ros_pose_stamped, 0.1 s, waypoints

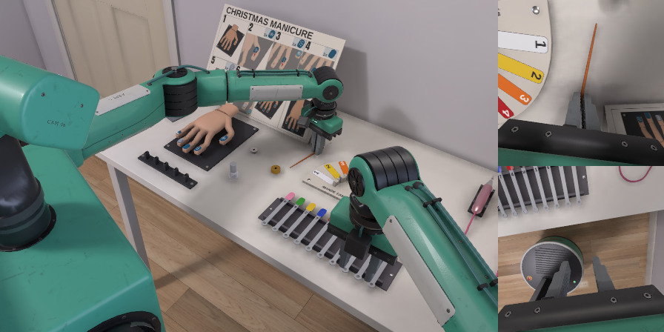R 469 -216 184, 1 0 -100, 28 -96 0, 36. L 790 186 12, -1 0 -100, -5 100 0, 4. Base. Camera 63 -448 793, 45 59 -67, 79 -61 0
right_pose: {position: {x: 0.4686, y: -0.2157, z: 0.1835}, orientation: {x: -0.990, y: -0.140, z: -0.003, w: 0.001}}
right_gripper: {position: 0.0357}
left_pose: {position: {x: 0.7898, y: 0.1865, z: 0.0121}, orientation: {x: 0.024, y: -1.000, z: 0.000, w: 0.004}}
left_gripper: {position: 0.0041}
base: {forward: 0.0000, left: 0.0000, turn_left: 0.000}

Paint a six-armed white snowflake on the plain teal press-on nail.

right_pose: {position: {x: 0.4685, y: -0.2151, z: 0.1843}, orientation: {x: -0.990, y: -0.141, z: -0.006, w: 0.002}}
left_pose: {position: {x: 0.7643, y: 0.1804, z: 0.0792}, orientation: {x: 0.025, y: -1.000, z: -0.001, w: 0.004}}
left_gripper: {position: 0.0011}
base: {forward: -0.0001, left: 0.0000, turn_left: 0.000}
